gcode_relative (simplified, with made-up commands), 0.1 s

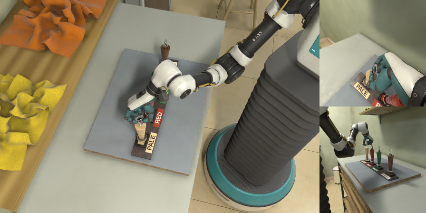R 606 -302 192, 23 30 -93, 79 -62 -1, 8, tips 17 30 107, 18 61 108, 7 45 64, -10 42 57, -22 41 52. Base. Camera 893 128 1162, -34 -38 -86, -75 66 0

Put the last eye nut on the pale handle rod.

G91 G1 X0.4 Y-1.1 Z-2.2 A-1.3 B0.0 C-1.5 S0.0
